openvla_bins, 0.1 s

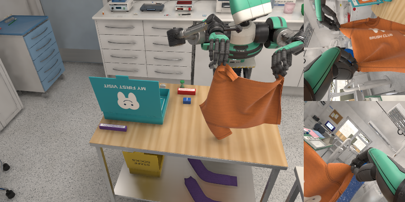R 277 -153 998, -7 100 -3, -1 -3 -100, 0, tips 18 52 119, 23 60 126, 4 54 125, -12 50 122, -27 52 110. L 507 -102 979, -11 98 -19, 99 10 -3, 0, tips 20 -55 118, 21 -65 127, 4 -48 122, -12 -50 122, -28 -52 109. Base. Camera 1739, -6 -79 -62

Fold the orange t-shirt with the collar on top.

128 128 128 128 128 128 0 128 128 128 128 128 128 128 128 128 128 128 128 128 128 128 128 128 128 128 128 128 0 128 128 128 128 128 128 128 128 128 128 128 128 128 128 128 128 128 128
